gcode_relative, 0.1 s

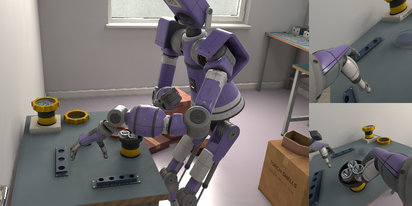R 367 70 99, 53 41 -74, 61 -79 0, 14, tips 15 27 124, 15 66 125, 7 44 68, -10 41 60. L 587 141 62, 1 -6 -100, -92 38 -3, 96, tips 15 15 121, 21 -108 123, 4 -109 124, -13 -109 120. Base. Camera 880 1245 794, -42 -82 -40, -90 43 6

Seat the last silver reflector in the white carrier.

T1 G91 G1 X0.0 Y0.0 Z0.0 A0.0 B0.0 C0.0 S17.2
T1 M100 (thumb) 0.0 -0.9 0.0
T1 M100 (index) 0.1 1.4 0.0
